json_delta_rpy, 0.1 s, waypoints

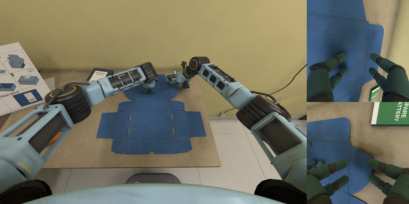R 630 -126 24, 22 37 -90, 10 -93 -36, 36, tips 19 -26 111, 19 26 111, -19 30 114, -19 -26 111. L 636 24 33, 50 2 -87, 87 2 50, 49, tips 19 33 131, 19 -32 131, -19 -32 131, -19 34 131. Base. Head 0 56. Camera 123 -2 601, 56 0 -83, 0 -100 0

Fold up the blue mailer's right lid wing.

{"right": {"position": {"x": 1.2, "y": 8.6, "z": 9.2}, "rotation": {"roll": 0.4, "pitch": 0.0, "yaw": -0.1}, "thumb": {"thumb_x": 0.0, "thumb_y": 0.4, "thumb_z": -0.1}, "index": {"index_x": 0.0, "index_y": -0.5, "index_z": -0.2}, "middle": {"middle_x": 0.0, "middle_y": -4.1, "middle_z": -4.0}, "ring": {"ring_x": 0.0, "ring_y": -0.3, "ring_z": 0.1}}, "left": {"position": {"x": 0.3, "y": 0.1, "z": -6.5}, "rotation": {"roll": -0.4, "pitch": -0.4, "yaw": 0.1}, "grip": 0.52, "thumb": {"thumb_x": 0.0, "thumb_y": -0.5, "thumb_z": 0.0}, "index": {"index_x": 0.0, "index_y": -9.7, "index_z": 1.0}, "middle": {"middle_x": 0.0, "middle_y": -9.7, "middle_z": 0.9}, "ring": {"ring_x": 0.0, "ring_y": 0.1, "ring_z": 0.0}}, "base": {"forward": 0.1, "left": -0.4, "turn_left": 0.0}}
